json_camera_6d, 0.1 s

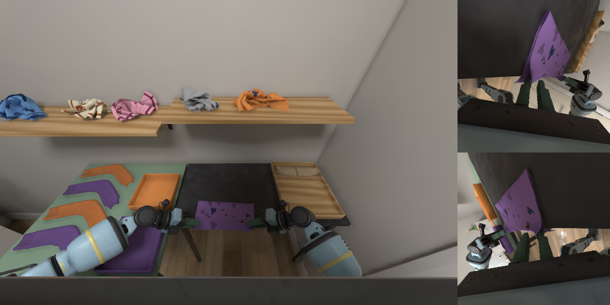R 99 303 643, -77 36 52, 60 67 43, 18. L -138 303 644, 77 37 52, 62 -65 -44, 15. Base. Head 0 42. Camera 680, 0 -74 -67
{"right": {"position": [0.099, 0.303, 0.643], "rotation": [0.192, -0.646, 0.739, 0.602, 0.672, 0.431], "gripper": 0.018}, "left": {"position": [-0.138, 0.303, 0.644], "rotation": [-0.172, -0.662, 0.729, 0.616, -0.650, -0.445], "gripper": 0.015}, "base": [0.000, 0.000, 0.000], "head": [0.001, 0.733]}

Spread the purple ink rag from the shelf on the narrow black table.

{"right": {"position": [0.099, 0.304, 0.642], "rotation": [0.193, -0.646, 0.739, 0.603, 0.672, 0.430], "gripper": 0.022}, "left": {"position": [-0.138, 0.303, 0.644], "rotation": [-0.172, -0.661, 0.730, 0.617, -0.650, -0.444], "gripper": 0.021}, "base": [0.000, 0.000, 0.000], "head": [0.001, 0.733]}
